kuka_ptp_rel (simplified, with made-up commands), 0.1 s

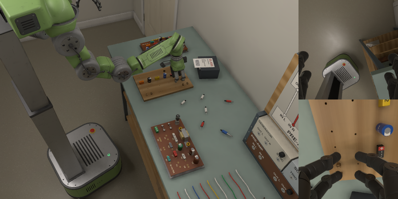R joints 9 14 32 60 42 -124 -35, 594 -288 63, 10 -5 -99, 36 93 -1, 22, tips 18 -19 147, 18 19 146, -18 19 147, -18 -19 146. L joints 35 -12 97 25 125 142 -127, 441 447 190, 0 0 -100, 80 -60 0, 126, tips 18 74 147, 18 -74 147, -18 -74 147, -18 74 147. Torso joints 790. Base. Camera -131 -1034 1124, 37 52 -77, 81 -58 -1

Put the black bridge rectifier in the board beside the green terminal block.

R: PTP_REL {A1 -1.71, A2 1.65, A3 -1.13, A4 -1.56, A5 -1.01, A6 1.58, A7 -0.19}
R: GRIP(22.4)
L: PTP_REL {A1 0.01, A2 -0.06, A3 0.05, A4 0.02, A5 0.00, A6 0.01, A7 -0.01}
